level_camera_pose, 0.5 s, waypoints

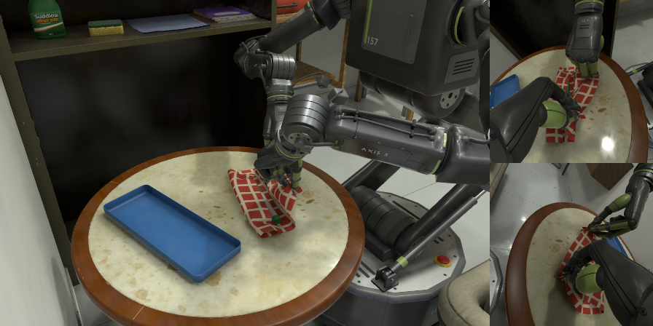R 95 476 802, 0 100 -1, 2 -1 -100, 0, tips 16 42 123, 24 55 125, 6 53 124, -10 43 56, -22 41 51. L 91 439 667, 30 94 15, 65 -8 -75, 0, tips 14 -40 125, 24 -50 126, 6 -52 126, -10 -43 56, -22 -42 51. Base. Camera 1087, 0 51 86, 100 1 0
R524619450500600499502499400000t500500500i500500500m500500500r500500500l500500500 L523610417530594515565492425000t500500500i500500500m500500500r500500500l500500500 B500500500

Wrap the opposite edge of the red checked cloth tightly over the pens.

R524620458500600499527499404000t501509497i499494498m501497499l501500501 L532613422516598508556498417000t502481493i497509496m499509495l501500500
